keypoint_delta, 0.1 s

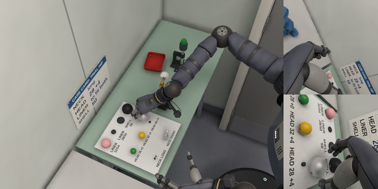R -34 1178 771, -22 92 33, -89 -5 -45, 64, tips 15 7 124, 24 86 126, 6 86 126, -10 40 66, -21 39 59. L 69 889 383, -52 14 84, 80 -26 54, 96, tips 15 12 123, 21 -106 124, 4 -106 125, -13 -107 122, -28 -104 102. Camera 2058, -3 80 60, 100 3 0

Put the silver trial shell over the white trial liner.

R500514500492499496506499504t500505500i500495500m500495500r500500500l500500500 L500500500
